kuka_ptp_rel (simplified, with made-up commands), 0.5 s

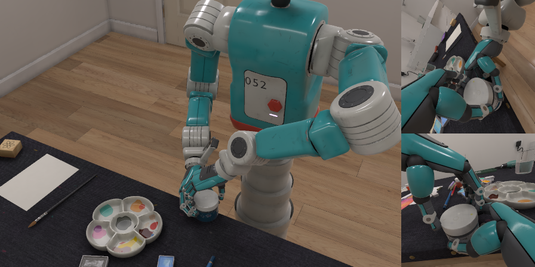R joints -22 17 -19 123 8 -19 69, 281 -34 20, 37 83 -42, 92 -40 3, 42, tips 10 5 82, 16 57 83, 4 57 82, -7 28 37, -14 27 34. L joints 105 22 -127 118 -133 26 -129, 281 -33 48, 0 0 -100, -31 95 0, 46, tips 17 -3 82, 12 -59 82, 1 -58 82, -9 -52 80, -18 -54 72. Torso joints 294. Camera 805 245 661, -69 -38 -61, -48 88 -1

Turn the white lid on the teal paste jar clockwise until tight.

R: PTP_REL {A1 -0.06, A2 0.01, A3 0.00, A4 0.01, A5 -0.02, A6 0.07, A7 0.00}
R: GRIP(27.3)
L: PTP_REL {A1 -12.61, A2 0.06, A3 13.73, A4 7.30, A5 -13.06, A6 37.12, A7 32.87}
L: GRIP(63.4)
L: SET_thumb({thumb_x -6.5, thumb_y 7.5, thumb_z -0.3})
L: SET_index({index_x 2.8, index_y -12.1, index_z -2.1})
L: SET_middle({middle_x 1.0, middle_y -8.4, middle_z 0.1})
L: SET_ring({ring_x 0.0, ring_y -13.6, ring_z 0.0})
L: SET_little({little_x -0.3, little_y -11.3, little_z -3.4})
